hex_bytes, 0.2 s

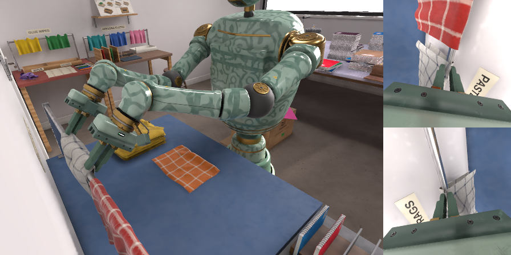R -390 349 610, -50 70 -50, 55 71 44, 5. L -259 352 444, -61 70 -38, -54 -72 -44, 13. Base. Camera 1376, -2 50 87, 100 4 0

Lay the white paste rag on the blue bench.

7FF8007F1800800800F008007F77E77F5801802E97800800800
